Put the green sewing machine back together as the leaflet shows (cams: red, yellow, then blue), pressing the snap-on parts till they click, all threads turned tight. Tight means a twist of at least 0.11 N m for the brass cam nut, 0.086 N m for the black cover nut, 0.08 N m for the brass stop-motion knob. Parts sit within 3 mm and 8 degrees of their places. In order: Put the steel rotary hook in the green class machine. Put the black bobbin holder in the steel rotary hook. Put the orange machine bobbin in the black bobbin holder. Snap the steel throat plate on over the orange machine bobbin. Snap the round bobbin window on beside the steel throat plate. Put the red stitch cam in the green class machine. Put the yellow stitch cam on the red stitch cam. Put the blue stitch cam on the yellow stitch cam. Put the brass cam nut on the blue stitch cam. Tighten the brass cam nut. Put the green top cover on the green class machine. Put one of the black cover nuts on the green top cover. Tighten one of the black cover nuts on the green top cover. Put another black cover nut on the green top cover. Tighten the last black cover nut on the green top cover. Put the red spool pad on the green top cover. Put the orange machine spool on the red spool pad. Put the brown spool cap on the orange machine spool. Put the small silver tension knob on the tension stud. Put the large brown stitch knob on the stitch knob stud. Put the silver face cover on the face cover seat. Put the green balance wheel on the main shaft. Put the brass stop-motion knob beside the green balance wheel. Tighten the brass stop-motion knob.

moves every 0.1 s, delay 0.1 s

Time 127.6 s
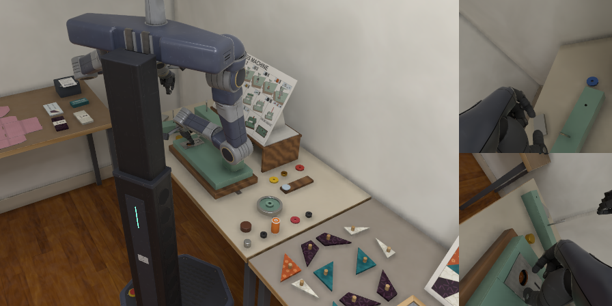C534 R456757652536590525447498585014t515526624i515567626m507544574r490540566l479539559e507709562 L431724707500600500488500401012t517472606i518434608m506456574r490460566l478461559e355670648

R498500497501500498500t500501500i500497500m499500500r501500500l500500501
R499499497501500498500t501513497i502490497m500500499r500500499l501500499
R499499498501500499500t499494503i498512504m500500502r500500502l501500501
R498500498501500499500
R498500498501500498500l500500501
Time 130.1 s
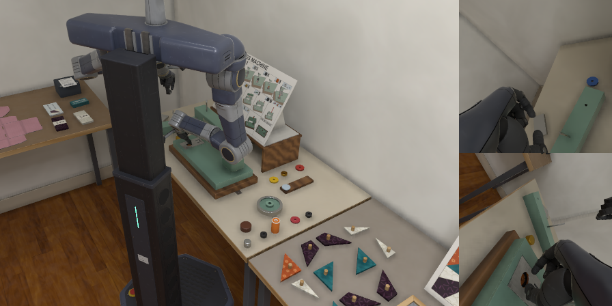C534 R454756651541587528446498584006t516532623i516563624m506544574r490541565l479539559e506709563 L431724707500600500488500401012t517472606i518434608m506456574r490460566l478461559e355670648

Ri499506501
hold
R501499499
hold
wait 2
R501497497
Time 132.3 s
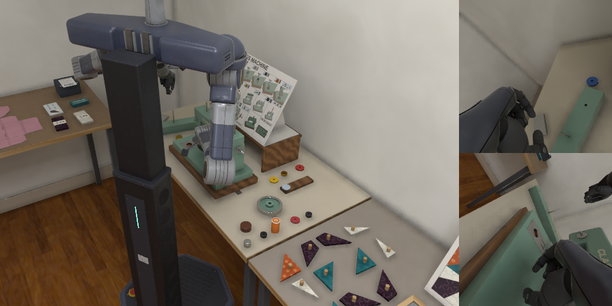C534 R476756626533590530444493582017t515525624i515569625m506544574r490540566l479539559e493698515 L431724707500600500488500401012t517472606i518434608m506456574r490460566l478461559e355670648

hold
Rt500498501i500504501
Rt499488502i499515502
Rt499475502i499527501
Rt500469498i500529498
Rt501475496i501522496
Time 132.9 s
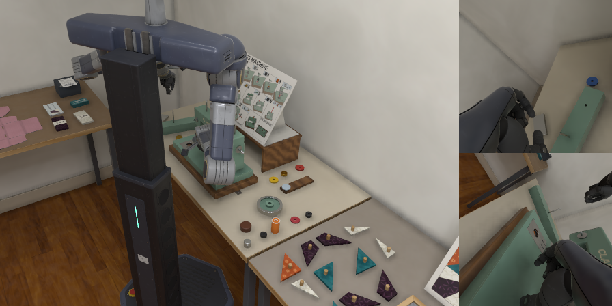C534 R476756626533590530444493582045t514507627i514590627m506544574r490540566l479539559e493698515 L431724707500600500488500401012t517472606i518434608m506456574r490460566l478461559e355670648

Rt501486497i501511497
hold
hold
hold
hold
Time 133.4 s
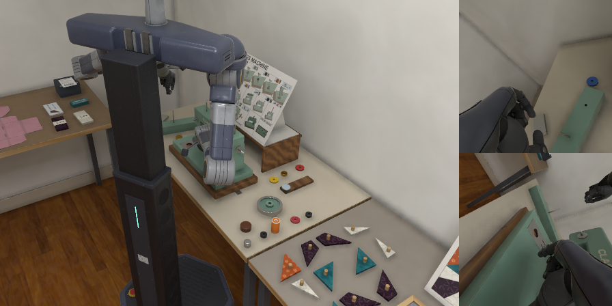C534 R476756626533590530444493582072t515488623i515606624m506544574r490540566l479539559e493698515 L431724707500600500488500401012t517472606i518434608m506456574r490460566l478461559e355670648

hold
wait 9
R499494497499499501500t500512502i500488502
R497487496497499502500t500516501i500482499
R495477495493498503500t500515498i500484497
R493467496491497505500t500511493i500488488
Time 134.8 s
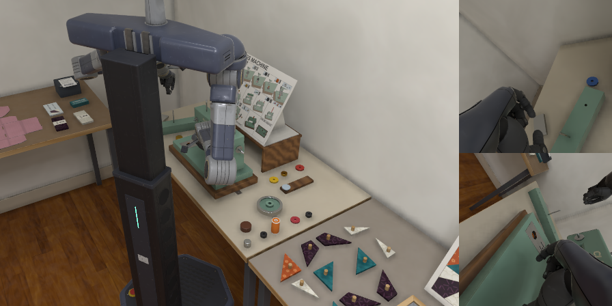C534 R475752624531591527443495582052t516500625i515590624m506544574r490540566l479539559e494698515 L431724707500600500488500401012t517472606i518434608m506456574r490460566l478461559e355670648

R494458498489497506500t500512485i501489484
R498452501487497507500t500510485i500495490
R504451506487496507500t500504491i501497493
R512453510488496507500t500502498i500499500
R522457512489496507500t500509499i501491498m500500498r500500498l500500499
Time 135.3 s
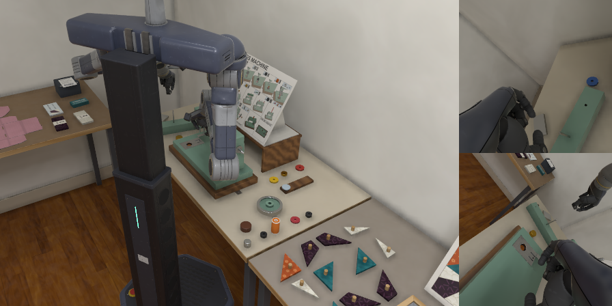C534 R474728625518598508437505578031t516515608i516578608m506544574r490540566l479539559e496706530 L431724707500600500488500401012t517472606i518434608m506456574r490460566l478461559e355670648

R530463512490496507500t500504499i500497499m500500499r500500499l501500500
R539471509491496507500t501510496i502491496m500500497r500500497l500500498
R546480505491496506500t500496499i499505500m500500501r500500501l500500501
R549490499492496506500i499505501l500500501
R548497494493496506500
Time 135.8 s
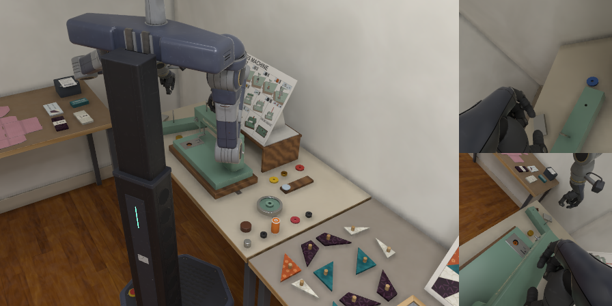C534 R495712630505599491430510570026t516519607i516575607m506544574r490540566l478539559e501709563 L431724707500600500488500401012t517472606i518434608m506456574r490460566l478461559e355670647

R539502491495497504500e522497508
R528505491496498502500e527497496
R524506490497499502500e525497491
R523506490497499502500e523497491
R529510486497498503500e524496487
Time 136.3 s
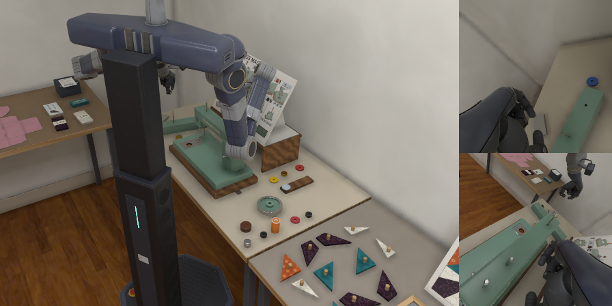C534 R511714625499599484426510567029t516516607i516577608m506544574r490540566l479539560e511708563 L431724706500600500488500401012t517472606i518434608m506456574r490460566l478461559e355670647

R536515480496496504500e525495482
R540519476497496504500e523494479
R540521473497496504500e520493478
R538522472498496504500e516493479
R536523471498496503500e513494481
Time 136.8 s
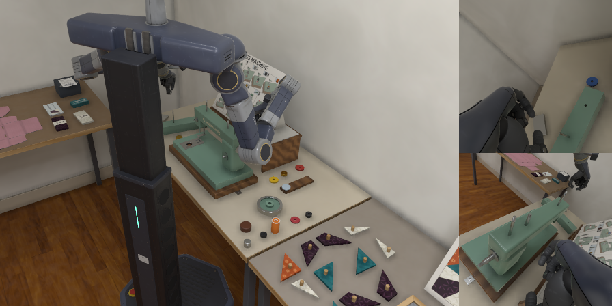C534 R530724613493597478421508560029t516516607i516577608m506544574r490540566l479539560e523705553 L431724707500600500488500401012t517472606i518434608m506456574r490460566l478461559e355670647

R534526471499496502500e514493480
R532528472500495502500e518489477
R530530472500495502500e520486475
R528532472501496502500e521484476
R525535474502496501500e516487483
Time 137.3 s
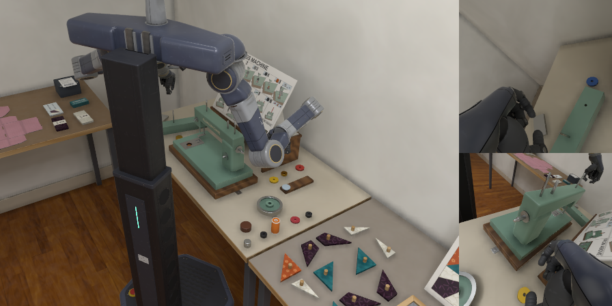C534 R548740598490597477416504553029t516516607i516577608m506544574r490540566l479539560e531700541 L431724706500600500488500401012t517472606i518434608m506456574r490460566l478461559e355670647

R522538477502495501500
R517538483503495501500
R512535488503496500500
R507527493502497499500
R503518496502498499500
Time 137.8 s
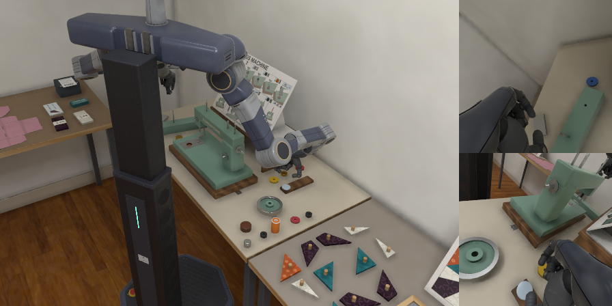C534 R558760588490597480412500547029t516516607i516577608m506544574r490540566l479539560e536696537 L431724706500600500488500401012t517472606i518434608m506456574r490460566l478461559e355670647

R500509498
R499503499
hold
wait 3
R499499500
R499499501
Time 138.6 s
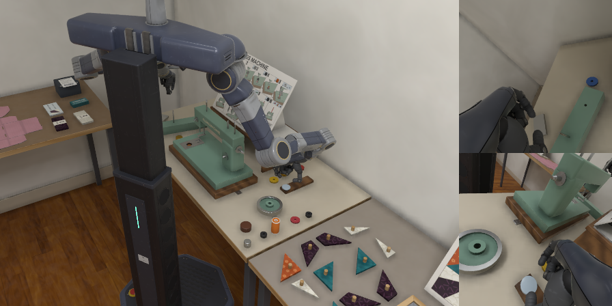C534 R559764588491598481411500546029t516516607i516577608m506544574r490540566l479539560e536696538 L431724706500600500488500401012t517472606i518434608m506456574r490460566l478461559e355670647

hold
hold
R500504499
R500509499
R499515499500499500500
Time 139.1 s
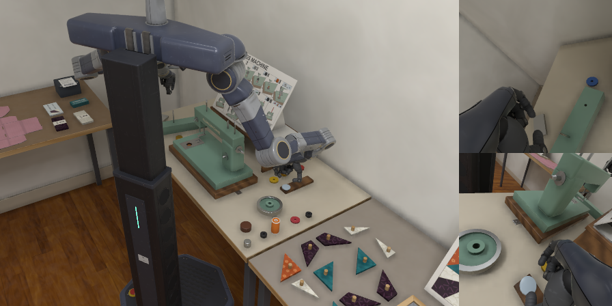C534 R559764588491598481411500546029t516516607i516577608m506544574r490540566l479539560e537696538 L431724706500600500488500401012t517472606i518434608m506456574r490460566l478461559e355670647

R500519500
R500518500500500500500
R500514499
R500509499
R499504499
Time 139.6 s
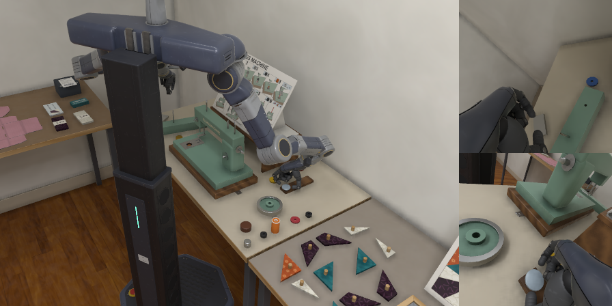C534 R559773588490598481411500545029t516516607i516577608m506544574r490540566l479539560e538697542 L431724707500600500488500401012t517472606i518434608m506456574r490460566l478461559e355670647

R499501499
hold
R500500499
hold
Rt501504500i501496500
Rt500504499i500497499r500500499
